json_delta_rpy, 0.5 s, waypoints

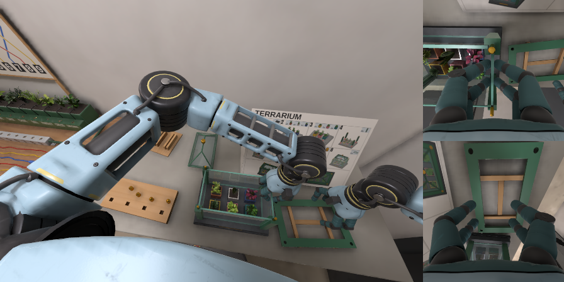R 333 -308 103, 1 0 -100, -97 -23 -1, 56, tips 19 -36 131, 19 36 131, -19 36 131, -19 -36 131. L 329 -126 143, -1 2 -100, 11 -99 -2, 2, tips 19 8 130, 19 -10 130, -19 -11 130, -19 7 131. Base. Head 15 53. Camera 124 17 635, 58 16 -80, 26 -97 0

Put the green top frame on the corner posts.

{"right": {"position": {"x": -20.4, "y": 4.6, "z": -28.6}, "rotation": {"roll": 0.0, "pitch": 0.6, "yaw": 0.0}, "grip": 0.52, "thumb": {"thumb_x": 0.0, "thumb_y": -0.4, "thumb_z": 0.0}, "index": {"index_x": 0.0, "index_y": 0.7, "index_z": 0.0}, "middle": {"middle_x": 0.0, "middle_y": 0.8, "middle_z": 0.0}, "ring": {"ring_x": 0.0, "ring_y": -0.8, "ring_z": 0.0}}, "left": {"position": {"x": 0.3, "y": 8.1, "z": 44.1}, "rotation": {"roll": 0.0, "pitch": 0.1, "yaw": 2.0}, "grip": 0.27, "thumb": {"thumb_x": 0.0, "thumb_y": 16.2, "thumb_z": 0.9}, "index": {"index_x": 0.0, "index_y": -12.7, "index_z": 1.0}, "middle": {"middle_x": 0.0, "middle_y": -12.7, "middle_z": 1.0}, "ring": {"ring_x": 0.0, "ring_y": 15.8, "ring_z": 1.1}}, "base": {"forward": -0.1, "left": -0.1, "turn_left": 0.0}}
